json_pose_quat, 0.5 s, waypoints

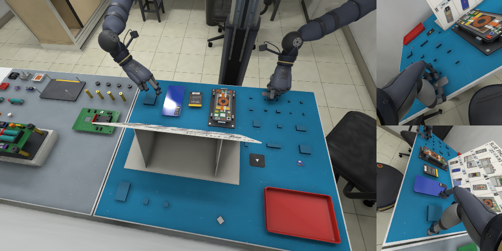R 353 -331 63, 0 1 -100, 29 96 1, 94, tips 15 -8 124, 24 101 126, 6 102 125, -10 40 66, -21 39 60. L 222 178 -2, 0 -8 -100, -100 -10 0, 12, tips 17 -28 106, 18 -66 108, 6 -45 63, -10 -43 56, -22 -42 50. Base. Camera 804 9 649, -46 -18 -87, -27 96 -5
{"right": {"position": [0.353, -0.331, 0.063], "rotation": [0.000, -0.149, -0.989, -0.004], "gripper": 0.094, "thumb": [0.015, -0.008, 0.124], "index": [0.024, 0.101, 0.126], "middle": [0.006, 0.102, 0.125], "ring": [-0.010, 0.040, 0.066], "little": [-0.021, 0.039, 0.060]}, "left": {"position": [0.222, 0.178, -0.002], "rotation": [0.028, 0.741, -0.671, 0.027], "gripper": 0.012, "thumb": [0.017, -0.028, 0.106], "index": [0.018, -0.066, 0.108], "middle": [0.006, -0.045, 0.063], "ring": [-0.010, -0.043, 0.056], "little": [-0.022, -0.042, 0.050]}, "base": [0.000, 0.000, 0.000]}

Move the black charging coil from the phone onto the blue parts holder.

{"right": {"position": [0.354, -0.330, 0.063], "thumb": [0.015, -0.009, 0.124], "index": [0.024, 0.102, 0.125], "middle": [0.006, 0.101, 0.126], "ring": [-0.010, 0.041, 0.066]}, "left": {"position": [0.222, 0.177, 0.009], "rotation": [0.022, 0.744, -0.667, 0.029], "gripper": 0.013, "index": [0.018, -0.066, 0.107], "middle": [0.006, -0.044, 0.074], "ring": [-0.010, -0.041, 0.063], "little": [-0.022, -0.040, 0.058]}, "base": [0.000, 0.000, -0.001]}
